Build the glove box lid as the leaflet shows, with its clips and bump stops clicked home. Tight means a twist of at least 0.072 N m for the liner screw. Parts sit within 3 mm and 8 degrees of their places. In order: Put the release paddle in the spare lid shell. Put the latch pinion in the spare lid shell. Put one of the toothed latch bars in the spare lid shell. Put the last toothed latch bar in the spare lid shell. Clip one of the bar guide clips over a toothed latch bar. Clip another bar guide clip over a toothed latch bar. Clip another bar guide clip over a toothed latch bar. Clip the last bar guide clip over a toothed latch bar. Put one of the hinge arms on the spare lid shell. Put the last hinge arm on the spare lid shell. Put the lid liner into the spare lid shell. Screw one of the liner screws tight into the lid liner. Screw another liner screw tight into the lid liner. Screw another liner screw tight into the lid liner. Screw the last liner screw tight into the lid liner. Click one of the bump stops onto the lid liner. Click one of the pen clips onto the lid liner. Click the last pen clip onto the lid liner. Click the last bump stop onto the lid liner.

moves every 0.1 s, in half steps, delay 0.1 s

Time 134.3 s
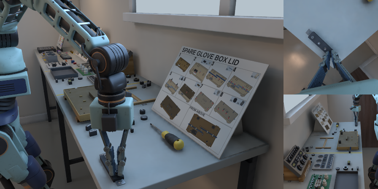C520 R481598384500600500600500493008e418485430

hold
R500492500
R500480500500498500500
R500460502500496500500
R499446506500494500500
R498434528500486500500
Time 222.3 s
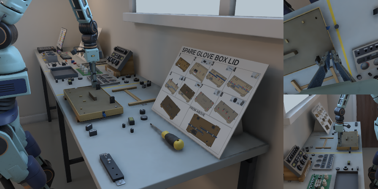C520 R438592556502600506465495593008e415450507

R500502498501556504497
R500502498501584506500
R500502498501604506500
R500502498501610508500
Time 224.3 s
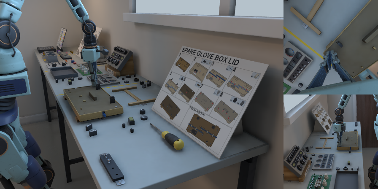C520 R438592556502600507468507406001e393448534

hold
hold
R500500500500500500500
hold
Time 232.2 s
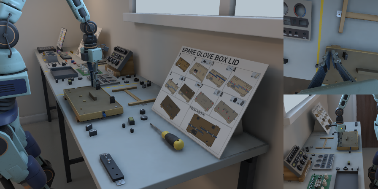C520 R438592556501600506561504421008e399447527

R500502498501604506500
R500502498501606506500e475504532
R500502498501604506500
R500502498501604506500
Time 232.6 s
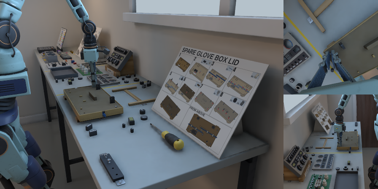C520 R438592556502600506486507401000e394448533

R500504500501604508507
R500504502501604508500
R498504502501600506500
R498506500499560504500
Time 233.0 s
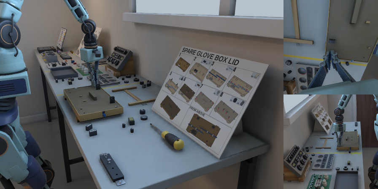C520 R439592556502600507420505440003e389449538

R498506500500520502500
hold
hold
R500500500500500500500
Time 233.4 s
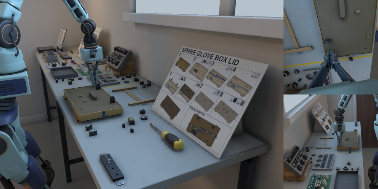C520 R439592556502600507415505448000e389450539

hold
hold
hold
hold
R498500500500498500509
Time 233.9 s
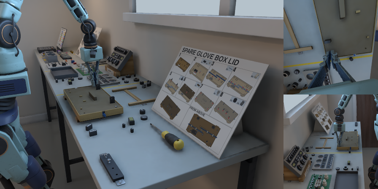C520 R439591556502600507415505448004e389449539

R496500499498500502500
R498500500496502501500
R502502502494502501500
R500502502491504503500
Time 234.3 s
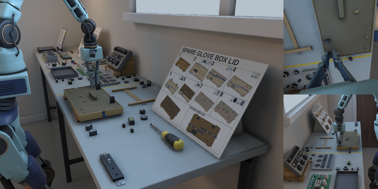C520 R439591556501600504414503449013e388450541

R498502502491504503500
R500504500
R500506500498500500500
R500506500
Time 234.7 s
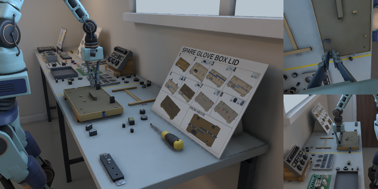C520 R438592556500600500413500450013e387452544

hold
hold
R500502500
R502500500
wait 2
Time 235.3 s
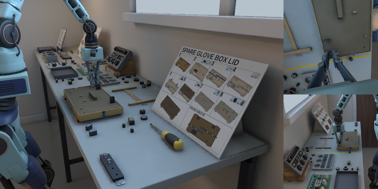C520 R439592556500600500413500450013e387452544

hold
R500500500500500500493
R500500500500500500493
R500500500500500500493
R500500500500500500491
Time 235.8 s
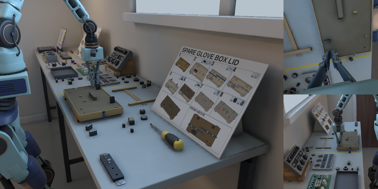C520 R439592556500600500413500450008e387452544

hold
hold
R500500500500504500500
R500500500500512500500
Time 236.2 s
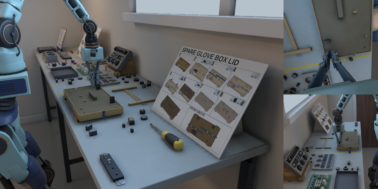C520 R439592556500600500413500451008e386452544

R500502500500518500500
R500502502500518500500
R500500500500494500500
hold
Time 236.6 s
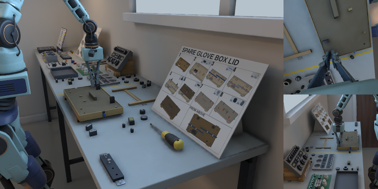C520 R439592557500600500410500457008e386452544

hold
hold
hold
R500500500500508500500
R500500500500518500500
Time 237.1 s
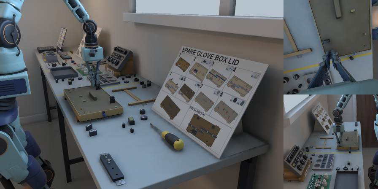C520 R439592556500600500410500456007e386452544

R500500500500522500500
R500500500500522500500
R500500500500522500500
R500500500500520500500
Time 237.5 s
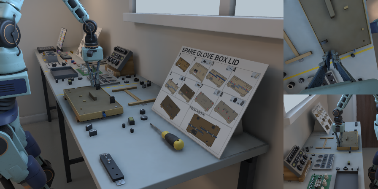C520 R438592557500600500404500472008e385453546

R500500500500516500500
R500500500500510500500
hold
R500500500500502500510
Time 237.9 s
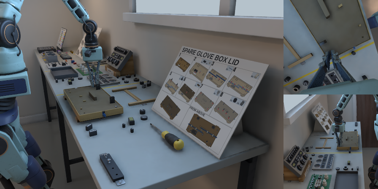C520 R438592557500600500402500479008e385453546

R500500500500502500505
hold
hold
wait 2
R500492500
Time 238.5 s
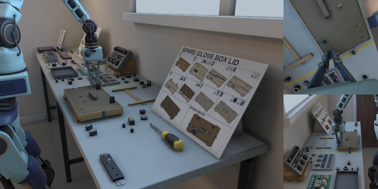C520 R438592557500600500402500480013e384453546

R500484500
R500470500
R500458500
R500454500
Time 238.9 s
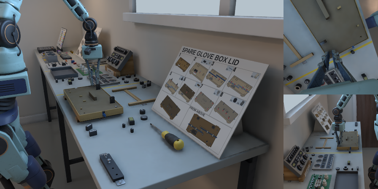C520 R438587557500600500402500480013e381450543

R500456500
R500466500
R500478500
hold
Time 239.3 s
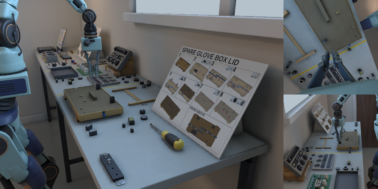C520 R438579556500600500402500480013e378447539

hold
hold
B498502500
B492509500
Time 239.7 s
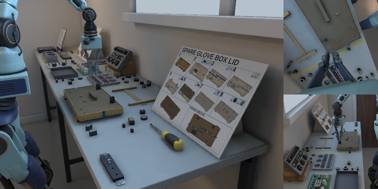C520 R438578556500600500402500480013e378447539

B484517500
B478524500
R498498502 B476526500
B476526500
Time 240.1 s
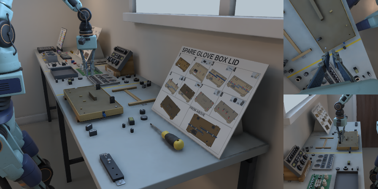C520 R428578560500600500402500480013e366447544

B481521500
B489512500
hold
hold
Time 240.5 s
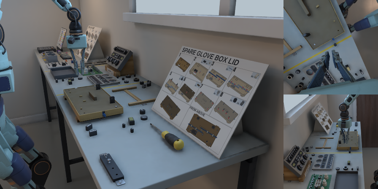C520 R418578564500600500402500480013e358447547

hold
hold
hold
hold
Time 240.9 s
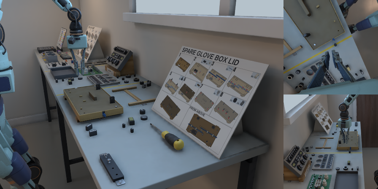C520 R419578564500600500402500480013e359447546

R503500492500498500500
R507500481500494500505
R512500461500488500500
R519502444500482500500
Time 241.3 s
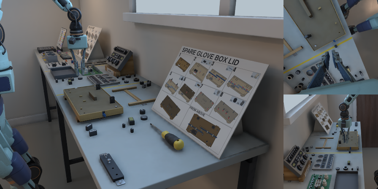C520 R421578560500600500403500476018e360446544

R526502425500472500500
R531502408500462500500
R535502396500454500500
R538502389500448498500
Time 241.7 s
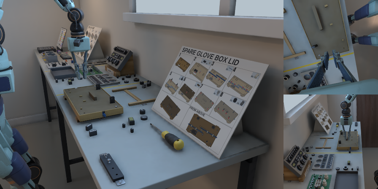C520 R427579540500600500413500450018e368443535

R539504385500444498500
R539502385498440500500
R539502385498438500500
R539502383498434500500
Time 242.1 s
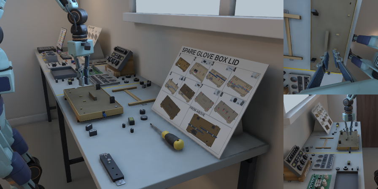C520 R435579515500600501443500418018e378442524

R539504383498432498500
R539504383498430498500
R541502385498430500500
R539502385498430500500
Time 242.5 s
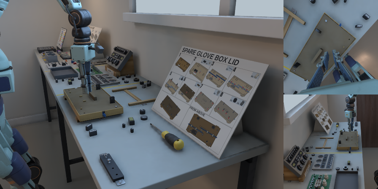C520 R443580490500600500492500400018e389444511

R539502385500430498500e542520442
R539502385500430498500
R539502383498430498500
R539504383498430498500
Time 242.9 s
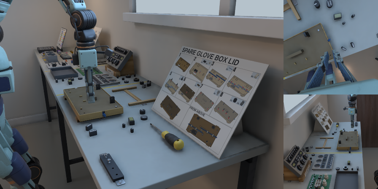C520 R452580464500600501543501410018e398449497

R539502385498432500500
R539502385498434498500
R539502385498438498500
R538504387498442498500
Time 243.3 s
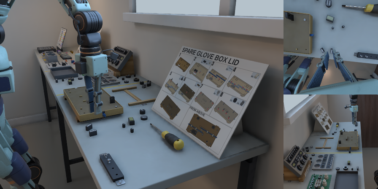C520 R460581439499600501581501441018e404457480

R541504385498442498500
R538506387498448498500
R535514394498454498500
R531524408498460498500
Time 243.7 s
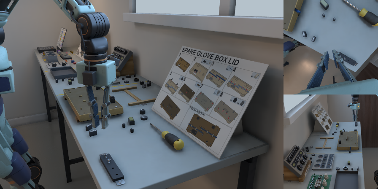C520 R468583414499600501597501477018e409470463

R523536435500470498500
R514544466498482498500
R506538487498490498500
R502524498
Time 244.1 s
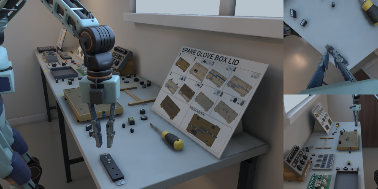C520 R471591404500600501600501493018e412481455

R500512500
hold
hold
hold
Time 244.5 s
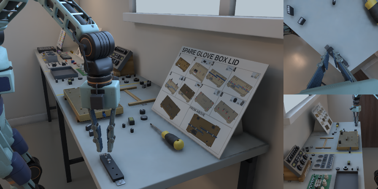C520 R471592404500600501600500494018e412481455

hold
R500504500
R500510500
R502518500498502502500
R502520500e513512508
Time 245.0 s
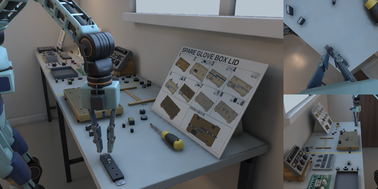C520 R471594404500600500600500493018e413483455

R500518502
R498512500
R500506500
hold
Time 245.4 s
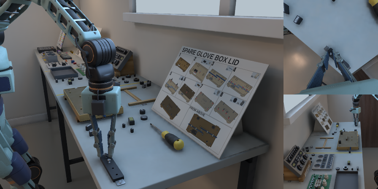C520 R471597404499600500600501493018e414484455

R500500500
hold
R500500500500500500482
hold
hold
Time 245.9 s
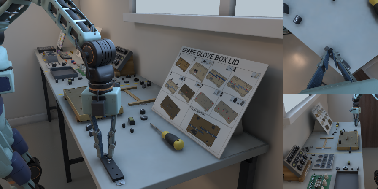C520 R471597404499600500600501493012e414484455

hold
hold
hold
hold
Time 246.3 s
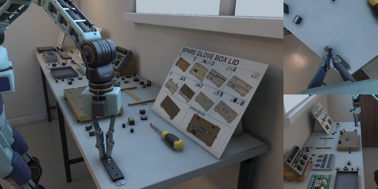C520 R471597404499600500600501493008e414484455

hold
R500492500
R500480500
R500464502500498500500
R497450506500492500500
